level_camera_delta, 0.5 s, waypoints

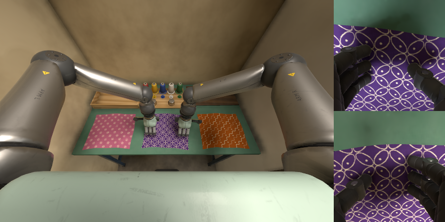R 102 676 311, -1 100 -3, -5 -3 -100, 50, tips 0 -34 145, 23 33 147, 0 33 147, -23 33 147. L -97 678 321, 1 100 -3, 4 3 100, 50, tips 0 35 145, 23 -33 147, 0 -33 147, -23 -33 147. Base. Head 0 56. Camera 1498, 0 83 56, 100 0 0

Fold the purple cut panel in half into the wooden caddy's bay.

R500506500500500500499t500500500i500500500m500500500r500499500 L500505500500500500500t500499500i500500500m500500500r500500500
